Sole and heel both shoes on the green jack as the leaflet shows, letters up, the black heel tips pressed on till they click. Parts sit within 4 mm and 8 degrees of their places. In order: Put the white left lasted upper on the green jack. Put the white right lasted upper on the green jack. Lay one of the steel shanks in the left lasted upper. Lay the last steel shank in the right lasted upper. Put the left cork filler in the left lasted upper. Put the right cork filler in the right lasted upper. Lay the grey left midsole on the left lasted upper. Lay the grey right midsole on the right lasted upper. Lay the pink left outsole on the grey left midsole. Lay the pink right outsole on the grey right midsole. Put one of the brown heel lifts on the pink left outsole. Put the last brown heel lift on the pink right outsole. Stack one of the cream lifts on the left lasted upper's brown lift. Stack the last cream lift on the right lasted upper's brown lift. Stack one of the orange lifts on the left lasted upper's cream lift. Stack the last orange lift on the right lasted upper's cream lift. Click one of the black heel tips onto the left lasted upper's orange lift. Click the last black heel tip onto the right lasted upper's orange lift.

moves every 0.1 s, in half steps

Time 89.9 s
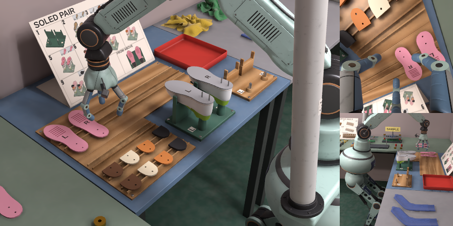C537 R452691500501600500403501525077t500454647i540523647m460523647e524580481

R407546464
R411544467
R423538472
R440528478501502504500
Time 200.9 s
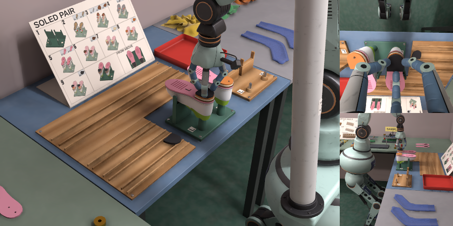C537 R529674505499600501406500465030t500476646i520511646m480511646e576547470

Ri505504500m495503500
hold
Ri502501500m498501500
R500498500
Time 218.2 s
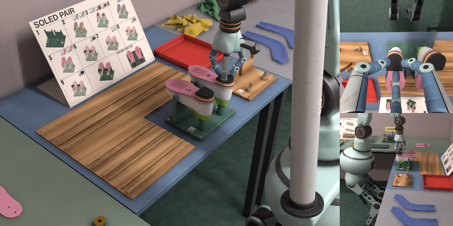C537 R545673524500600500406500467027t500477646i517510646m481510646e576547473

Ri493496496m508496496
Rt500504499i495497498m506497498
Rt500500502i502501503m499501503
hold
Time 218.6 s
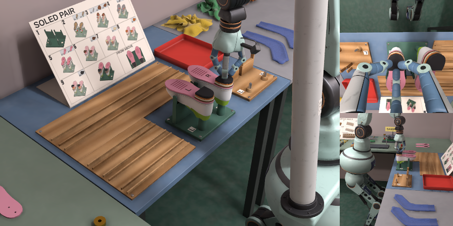C537 R545673524500600500406500467012t500482644i510506643m489506643e576547473

Rt500500502i502501503m498501503
Rt500503501
Rt500504501
Rt500501499i498499499m502499499
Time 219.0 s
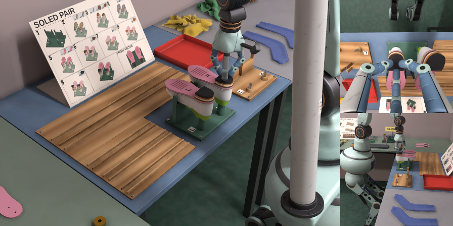C537 R545673524500600500406500467015t500484647i513507646m487507646e576547473

Rt500500499m503499499
Rt500494500i504502500m496502500
R500498500500502500500t500486501i514508501m486508501
Rt500482501i519511501m481511501
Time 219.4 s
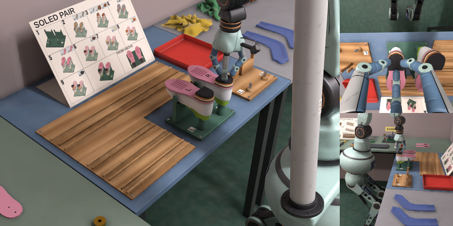C537 R545673524500600500405500468030t500474647i519511646m481511646e576547473

hold
R502500499
hold
hold
R500502500
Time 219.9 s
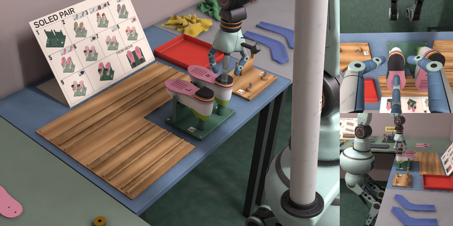C537 R545673524500600500405500468055t500464647i531518646m469518647e576547473

R500510500
R500516500
R500516500
R500514500
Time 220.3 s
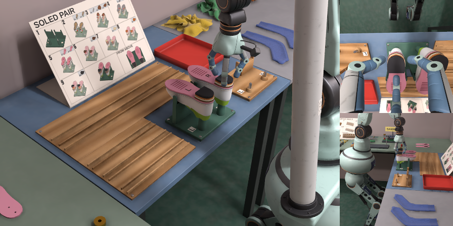C537 R545675524500600500405500468055t500464647i531518646m469518647e575548475

R500510500
hold
R500502500
Rt500509500i493496500m507496500
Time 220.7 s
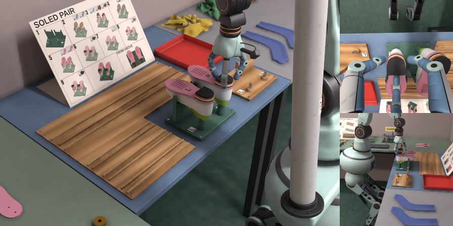C537 R545677524500600500405500468055t500465647i531518646m469518647e574548476

Rt500513500i490494500m510494500
Rt500508500i490494500m510494500
Rt500501499i496497500m501499500
Rt500505498i496498498m505497498
Rt500511496i491495496m511494495
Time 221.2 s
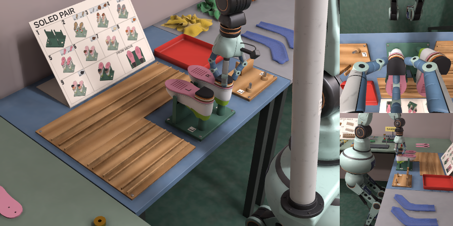C537 R545677524500600500405500468041t500471647i524514647m474515648e574548475

Rt500514495i487493494m515491493
Rm514492494
Rt500512496
hold
Ri488492495
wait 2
R500498500
R500496500
R500494500
R500494500
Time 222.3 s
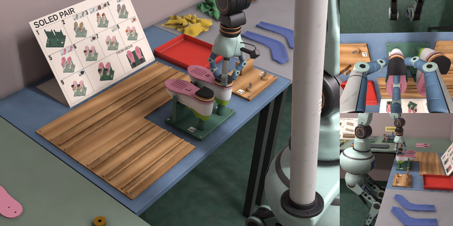C537 R545676524500600500405500468039t500474647i524514646m476515647e575548475

Rt500513495i486491493m515490493
hold
hold
R501502502
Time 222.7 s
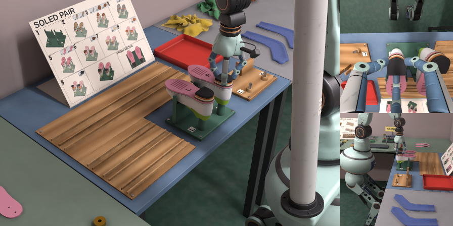C537 R545676524500600500405500468039t500474647i523514646m475514647e575548475

R503506501t500510497i489493496m512492495
Rt500503499i496498499m504497499
Rt500499500i501500500m499501500
Rt500497500i503501500m497502500
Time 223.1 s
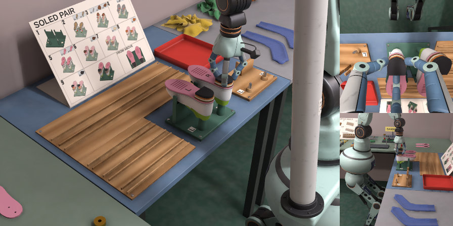C537 R545677524500600500405500468041t500473647i524515646m475515647e574548476

Rt500495500i504502500m496502500
Rt500491500i507504500m493504500
Rt500493500i505503500m496502500
Rt500496500
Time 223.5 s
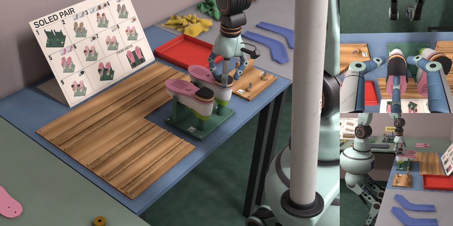C537 R545677524500600500405500468055t500464647i530518647m469518647e574548476

Ri501500500
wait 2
R500498500
R500494500
R500476500
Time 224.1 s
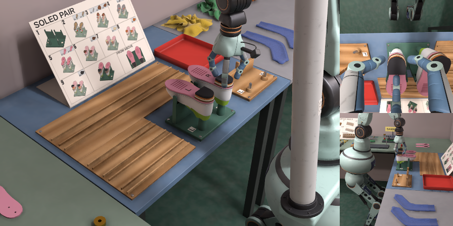C537 R545676524500600500405500468056t500464647i531518647m469518647e575548475

R500456500
R505434496
R510420492t500497500i503502500m497502500
R515416488
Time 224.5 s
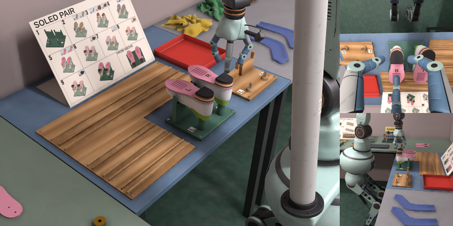C537 R547660523500600501405500468059t500462647i532519647m468519647e581545466

R518422483
R516436486
R515450488
R508474493
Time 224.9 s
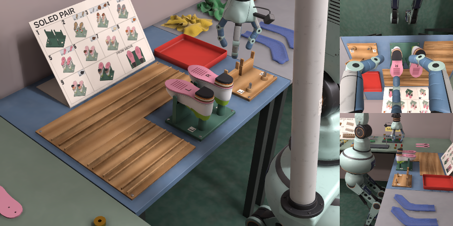C537 R550649520500600500405500468063t500461647i534520647m466520647e588544454

hold
hold
hold
hold
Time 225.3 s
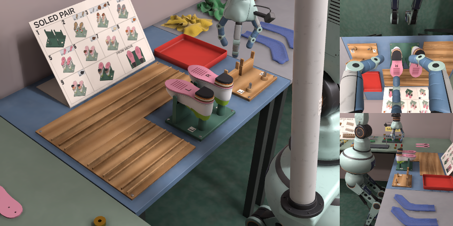C537 R550648520500600500405500468063t500461647i534520647m466520647e588544454

hold
hold
hold
hold
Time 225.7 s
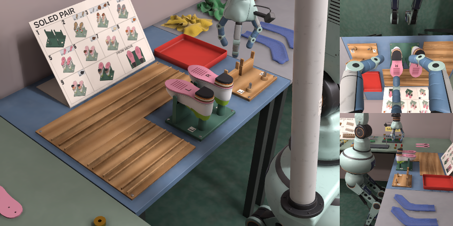C537 R550648520500600500405500468063t500461647i534520647m466520647e588544454

hold
hold
hold
hold
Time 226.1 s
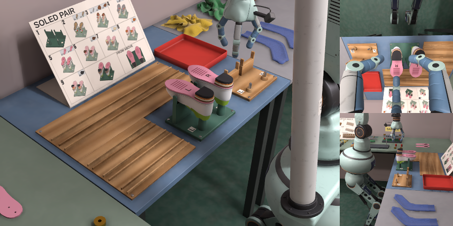C537 R550648520500600500405500468063t500461647i534520647m466520647e588544454

done
